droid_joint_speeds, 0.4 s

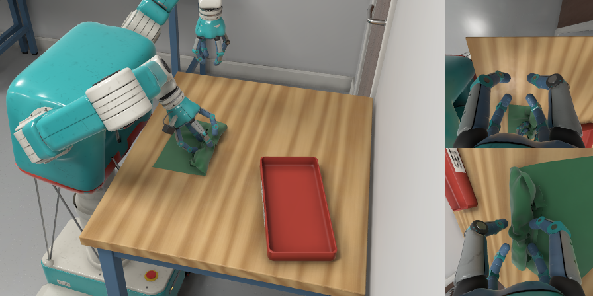R joints 133 45 -90 134 -95 76 160, 380 -58 30, 56 4 -83, -63 67 -39, 51, tips 0 -33 123, 32 0 123, 0 32 123, -32 0 123. L joints 150 79 -103 128 -46 84 119, 310 211 110, 1 0 -100, 66 75 1, 41, tips 0 27 123, 27 0 123, 0 -27 123, -27 0 123. Torso joints 240. Camera 730 -1033 856, -23 74 -64, 95 30 1

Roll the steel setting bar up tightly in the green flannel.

[-0.48, -0.07, 0.20, -1.30, 1.55, 0.36, -1.56, 0.58, 0.000, 0.000, 0.000, -0.003, 0.000, -0.001, 0.000, -0.004, -0.001, 0.004, 0.000, -0.001, 0.00, 0.00, 0.00, 0.00, 0.00, 0.00, 0.00, 0.68, 0.000, 0.000, 0.000, 0.000, 0.000, 0.000, 0.000, 0.000, 0.000, 0.000, 0.000, 0.000, 0.000]
